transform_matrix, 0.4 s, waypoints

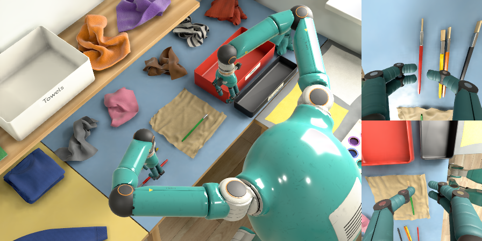R 428 -180 136, -2 0 -100, -100 0 2, 27, tips 0 -22 146, 12 21 147, -12 21 147. L 473 228 36, 1 0 -100, 100 -2 1, 17, tips 0 18 129, 12 -16 130, -12 -17 130. Base. Camera -223 768 1614, 39 -41 -82, -76 -65 -4
right matrix: -0.005 -1.000 -0.015 0.428 -1.000 0.005 0.003 -0.180 -0.003 0.016 -1.000 0.136; gripper: 0.027; thumb: 0.000 -0.022 0.146; index: 0.012 0.021 0.147; middle: -0.012 0.021 0.147
left matrix: 0.023 1.000 0.011 0.473 1.000 -0.023 0.000 0.228 0.000 0.011 -1.000 0.036; gripper: 0.017; thumb: 0.000 0.018 0.129; index: 0.012 -0.016 0.130; middle: -0.012 -0.017 0.130
base: 0.000 0.000 0.000

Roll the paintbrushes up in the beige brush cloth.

right thumb: 0.000 -0.023 0.146
left matrix: 0.023 1.000 0.011 0.472 1.000 -0.023 0.000 0.226 0.000 0.011 -1.000 -0.004; thumb: 0.000 0.017 0.129; middle: -0.012 -0.016 0.130
